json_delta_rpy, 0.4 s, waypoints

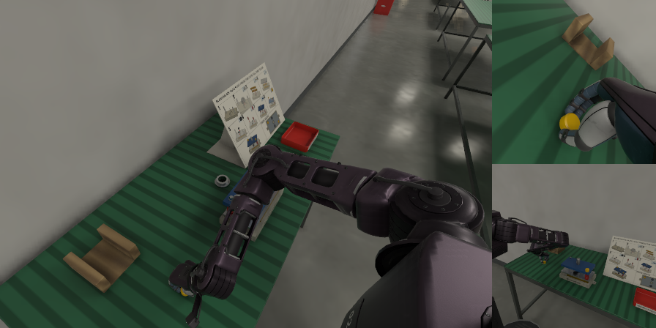R 440 -36 812, 0 0 -100, 100 -6 0, 20, tips 13 23 104, 20 54 105, 6 56 105, -9 36 47, -18 35 43. Base. Camera 231 115 1493, 28 -67 -69, -90 -43 5

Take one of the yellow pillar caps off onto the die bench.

{"arm": {"position": {"x": 0.0, "y": -0.4, "z": -0.7}, "grip": 0.57, "thumb": {"thumb_x": 0.0, "thumb_y": -14.9, "thumb_z": -0.1}, "index": {"index_x": 0.4, "index_y": 12.3, "index_z": 0.0}, "middle": {"middle_x": -0.1, "middle_y": 11.5, "middle_z": 0.0}, "ring": {"ring_x": 0.0, "ring_y": -1.2, "ring_z": 4.9}, "little": {"little_x": 0.5, "little_y": -1.5, "little_z": 3.7}}}
